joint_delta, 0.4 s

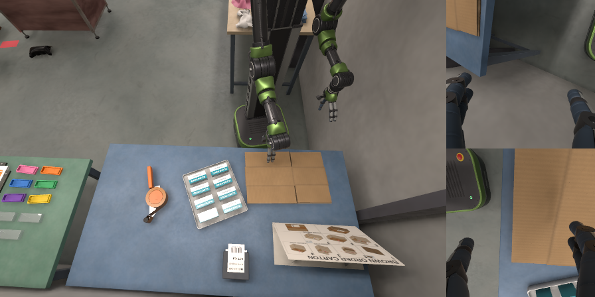R joints -4 27 48 3 -115 4, 537 -182 881, 0 0 -100, 100 0 0, 126, tips 0 -75 146, 12 74 147, -12 74 147. L joints 0 -20 105 0 -96 0, 369 221 882, 48 0 -88, -88 0 -48, 126, tips 0 75 145, 12 -74 147, -12 -74 147. Torso joints 803. Base. Camera 974 -471 1910, -42 4 -91, 15 99 -3

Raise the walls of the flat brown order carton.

R497502496482521472500 L490526486486478461500
